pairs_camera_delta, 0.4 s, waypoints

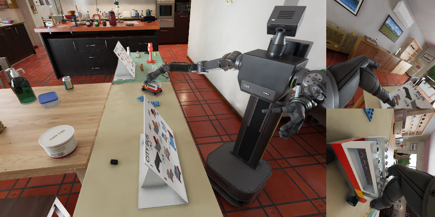R -126 -224 1409, -55 33 77, -63 43 -64, 62, tips 9 2 104, 19 76 105, 4 77 105, -8 36 47, -18 35 43. L 359 37 539, -97 22 10, -4 -55 83, 81, tips 13 10 103, 18 -89 104, 3 -89 105, -11 -90 102, -24 -88 86. Base. Camera 1425, -1 -83 -55

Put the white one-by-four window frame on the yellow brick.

R: position x=+0 y=-8 z=-4 rotation rx=+0.1 ry=+0.0 rz=-0.1 grip=+13 thumb thumb_x=+2 thumb_y=-7 thumb_z=+0 index index_x=+1 index_y=+7 index_z=+0 middle middle_x=+1 middle_y=+6 middle_z=+0 ring ring_x=+0 ring_y=-1 ring_z=+3 little little_x=+0 little_y=+0 little_z=+2 | L: position x=+0 y=+0 z=+0 rotation rx=-0.1 ry=-0.1 rz=+0.1 | base forward=+0 left=+0 turn_left=+0.0
